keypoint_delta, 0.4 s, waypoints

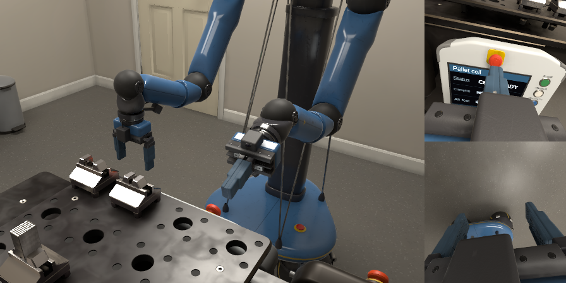R -203 550 896, 0 100 0, -86 0 52, 94. L 41 387 539, -50 28 -82, -85 0 52, 0. Camera 1277, 1 48 88, 100 -3 0

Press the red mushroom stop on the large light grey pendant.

R500501500 L482508472500500500500500500
